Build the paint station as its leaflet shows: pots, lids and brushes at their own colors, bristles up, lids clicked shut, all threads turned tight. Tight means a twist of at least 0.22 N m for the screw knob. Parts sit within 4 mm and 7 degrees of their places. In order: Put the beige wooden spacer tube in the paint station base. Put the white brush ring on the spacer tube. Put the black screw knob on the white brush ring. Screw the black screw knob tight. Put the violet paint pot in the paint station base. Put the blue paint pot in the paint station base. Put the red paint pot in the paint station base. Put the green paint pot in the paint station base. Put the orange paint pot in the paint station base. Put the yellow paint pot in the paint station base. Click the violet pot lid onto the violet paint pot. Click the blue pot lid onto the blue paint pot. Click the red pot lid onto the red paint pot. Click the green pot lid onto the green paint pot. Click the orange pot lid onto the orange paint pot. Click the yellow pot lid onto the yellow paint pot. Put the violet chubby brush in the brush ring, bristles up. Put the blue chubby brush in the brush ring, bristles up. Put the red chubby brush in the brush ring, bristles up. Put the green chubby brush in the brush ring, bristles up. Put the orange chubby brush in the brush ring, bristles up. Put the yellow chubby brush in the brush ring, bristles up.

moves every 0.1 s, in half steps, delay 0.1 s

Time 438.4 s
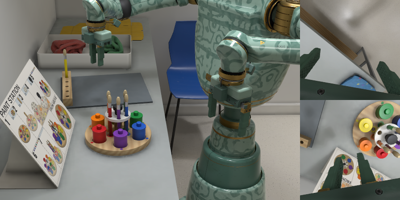C526 R451650620499600499573500432028e472615687 L553647502500600500554500416110e625591501

R450502598500518500500
R450502598500518500500e515498564
R448502599500518500500e516496559
R450502598502518499500e516496553
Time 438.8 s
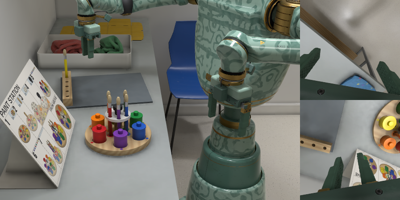C526 R440651640499600499564500423028e475614702 L553647502500600500554500416110e625591501

R450500598501518502500
R451500597501516502500
R450500598500516500500
R450502598502518499500
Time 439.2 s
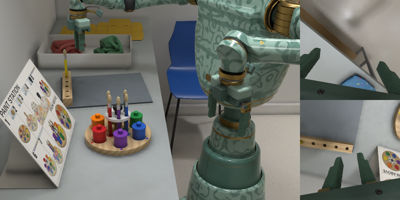C526 R430651661499600499553500415028e478613712 L553647502500600499554500416110e625591501

R449502596501518502500
R449502596501518502500
R450502598500518500500
R450504598500520500500
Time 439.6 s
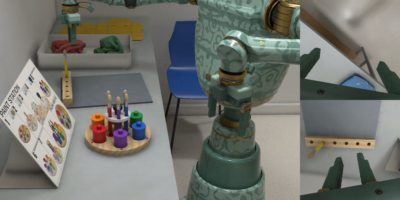C526 R419652681500600500542500409028e480611717 L553647502500600499554500416110e625591501

R449516594501520502500
R453528586501516502500
R469544558501510502500
R484550528
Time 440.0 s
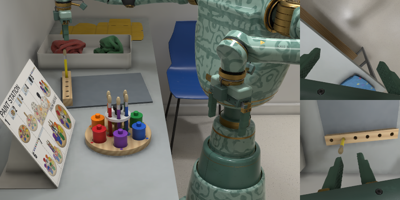C526 R408655701500600499530499404028e479610715 L553647502500600499554500416110e625591501

R495536509
R498512501
hold
hold
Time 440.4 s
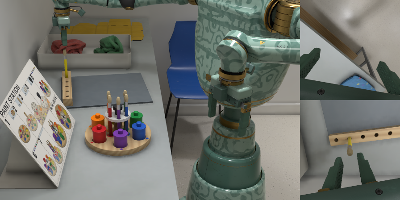C526 R406662705500600500528500404028e478612714 L553647502500600499554500416110e625591501

R499520498
R499542498
R499554498
R498554501
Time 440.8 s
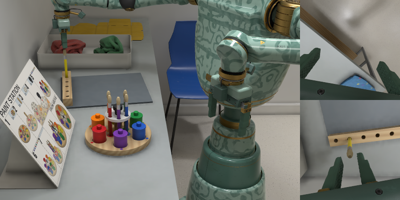C526 R406666705500600500528500404028e478613713 L553647502500600499554500416110e625591501

R500554500
R500548500
R502528499
hold
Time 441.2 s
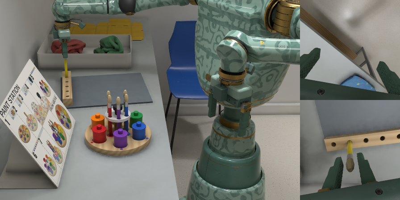C526 R406677705500600500528500404028e478617710 L553647502500600499554500416110e625591501

R501498502
R501498502500500500472
R500500500
hold
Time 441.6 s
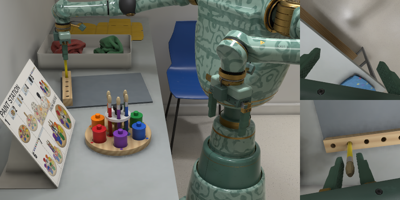C526 R406679705499600500528500404013e478617710 L553647502500600499554500416110e625591501

hold
hold
hold
R500468500
R502436499
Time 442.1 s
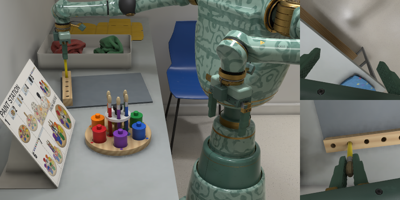C526 R406679705500600500528500404012e478617709 L553647502500600499554500416110e625591501

R508410491
R517404476
R532418450
R546440426
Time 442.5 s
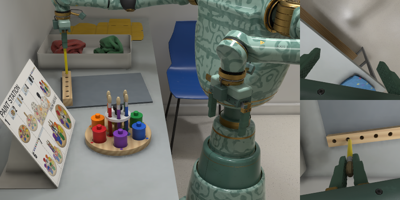C526 R407663702499600500528501404012e479613714 L553647502500600499554500416110e625591501

R559462410
R563474405
R563482402
R562484401499498498500
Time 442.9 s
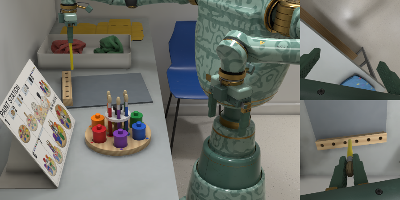C526 R418653685499600501528501404012e481611719 L553647502500600499554500416110e625591501

R562486401
R562486401e488506471
R562486401e484506464
R562486401e481502459
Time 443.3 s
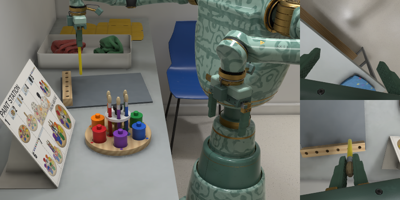C526 R431650665499600501529501404012e479611716 L553647502500600499554500416110e625591501

R562486401e479498453
R562484401e478496446
R562484401499498498500e477494439
R563486402e478490436
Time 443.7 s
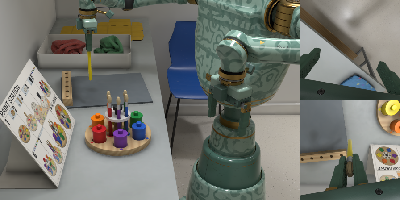C526 R443647644499600500529501404012e475611706 L553647502500600499554500416110e625591501

R561484403e480490429
R561484403e483490424
R561486403e487490419
R561490403e492490415
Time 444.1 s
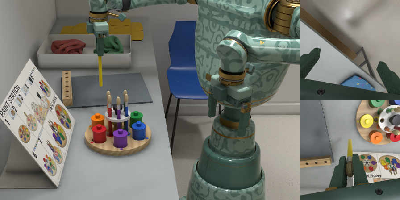C526 R456644624499600501529501404012e471609691 L553647502500600499554500416110e625591501

R560498402e496494411
R557510407e504504415
R542530434e510524439
R523544464
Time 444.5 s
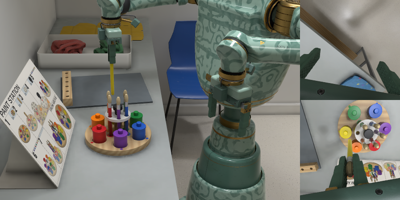C526 R468644603500600501529501404012e470607673 L553647502500600499554500416110e625591501

R509536488
R502514499
hold
R501500502500498500500
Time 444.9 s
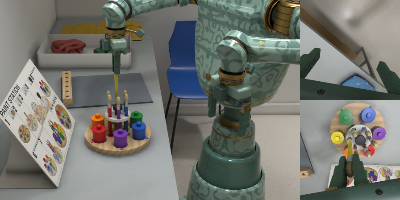C526 R471651599499600500530500404012e472612669 L553647502500600499554500416110e625591501

hold
hold
R500514503
R501526502498500501500
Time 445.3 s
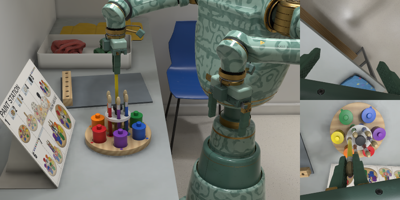C526 R471651599499600500530500405012e472613669 L553647502500600499554500416110e625591501

R501532502
R501530502
R501540502
R501552502e517542502
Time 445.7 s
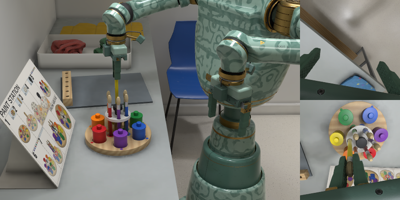C526 R471657599499600499531500405012e473617670 L553647502500600499554500416110e625591501

R500564500e521550501
R500566500e521548501
R501554502e517538502
R500538503e512528503
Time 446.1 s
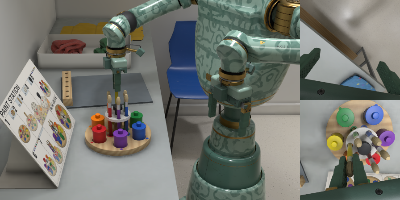C526 R472669599499600500531500405012e477626670 L553647502500600499554500416110e625591501

R500528500
R501524502
R501514502
hold
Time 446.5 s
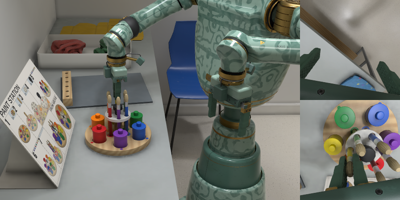C526 R472676599499600499531500405012e479631670 L553647502500600499554500416110e625591501

hold
R500500500501502502513
hold
R500498500500500500500
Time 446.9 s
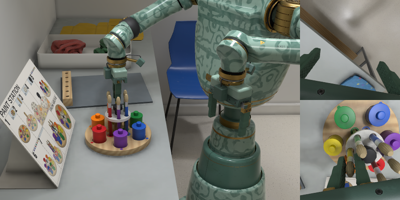C526 R472677599499600500530500405025e479632671 L553647502500600499554500416110e625591501

R501498502
hold
hold
hold
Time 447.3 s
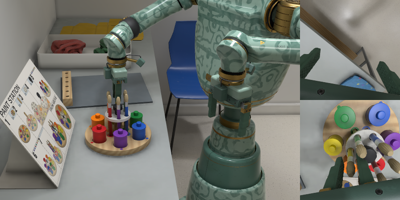C526 R472677599499600500530500405025e479631671 L553647502500600499554500416110e625591501

hold
hold
R500474500
R503446500
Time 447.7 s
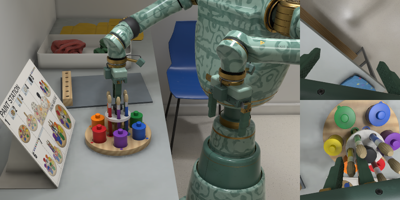C526 R472677599499600500530500405025e479631671 L553647502500600499554500416110e625591501

R505418503
R510410510500498500507
R518416514500494500500e478444507
R526430520502488499524e483454511
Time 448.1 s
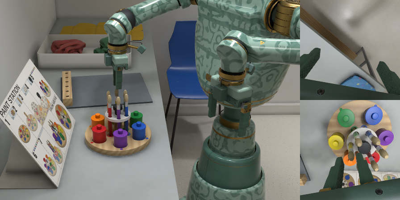C526 R473663600498600499531500405027e474621671 L553647502500600499554500416110e625591501

R531446524502478499500e488466514
R535458528502470499519
R539466530502466499500
R544472534502464499519
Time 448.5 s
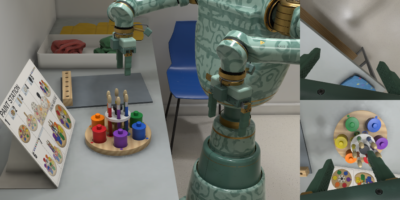C526 R478650604498600499544500410070e472614674 L553647502500600499554500416110e625591501

R546476535502464499500
R544480537502464499518
R540484532502464499500
R535486528502466499503
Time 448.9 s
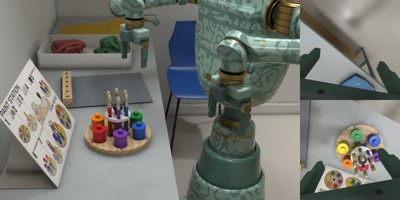C526 R487645611499600499565500424107e470610679 L553647502500600500554500416110e625591501

R534488527502476499500
R533490525502488499500
R521494517
hold
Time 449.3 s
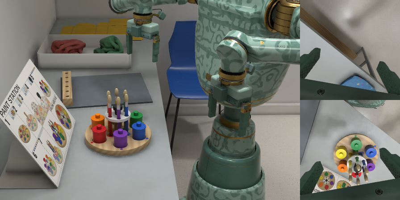C526 R495643617499600499577500437110e470608682 L553647502500600499554500416110e625591501

hold
hold
hold
hold
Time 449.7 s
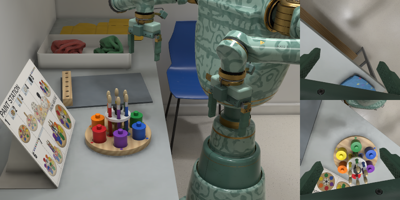C526 R495642618500600500578500437110e470607682 L553647502500600499554500416110e625591501

hold
hold
hold
hold
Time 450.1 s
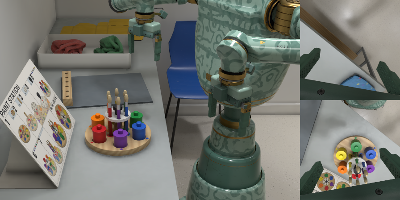C526 R495642618500600500577500437110e470607682 L553647502500600499554500416110e625591501

hold
hold
hold
hold
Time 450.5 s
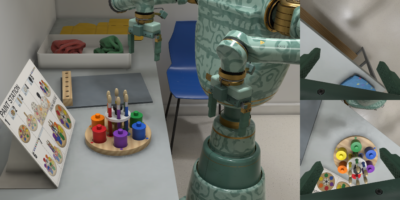C526 R495642618500600500577500437110e470607682 L553647502500600499554500416110e625591501

done
